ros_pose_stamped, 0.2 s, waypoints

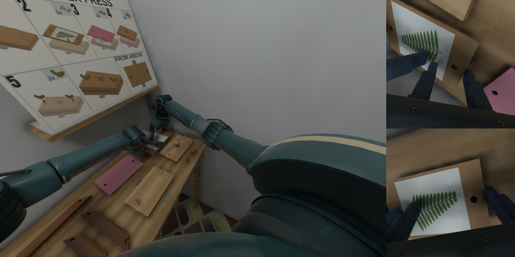R 650 -229 47, 17 25 -95, 48 -87 -14, 101. L 597 -136 49, 53 -20 -83, -43 77 -46, 41. Base. Camera 98 -53 511, 63 -48 -61, -61 -79 0
right_pose: {position: {x: 0.6500, y: -0.2293, z: 0.0472}, orientation: {x: -0.959, y: -0.238, z: -0.114, w: 0.102}}
right_gripper: {position: 0.1014}
left_pose: {position: {x: 0.5967, y: -0.1357, z: 0.0489}, orientation: {x: -0.283, y: 0.913, z: -0.182, w: 0.231}}
left_gripper: {position: 0.0410}
base: {forward: 0.0000, left: 0.0000, turn_left: 0.000}

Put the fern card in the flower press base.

right_pose: {position: {x: 0.6169, y: -0.2093, z: 0.0711}, orientation: {x: -0.958, y: -0.234, z: -0.105, w: 0.128}}
right_gripper: {position: 0.1000}
left_pose: {position: {x: 0.5677, y: -0.1208, z: 0.0728}, orientation: {x: -0.282, y: 0.912, z: -0.188, w: 0.232}}
left_gripper: {position: 0.0397}
base: {forward: -0.0002, left: -0.0001, turn_left: 0.000}
